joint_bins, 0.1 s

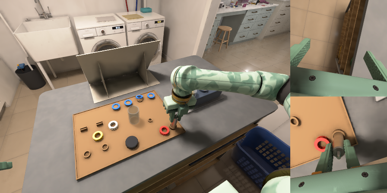R joints 71 65 -72 122 111 -108 102, 407 -291 76, -1 0 -100, -20 -98 0, 23. L joints 28 67 -26 122 80 -92 67, 476 363 80, 42 0 -91, 0 -100 0, 110. Torso joints 286. Base. Head -25 44. Camera 162 -35 525, 65 -30 -70, -42 -91 0

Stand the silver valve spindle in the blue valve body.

133 131 131 127 137 124 120 35 128 128 128 128 128 128 128 255 128 128 128 128 128 128
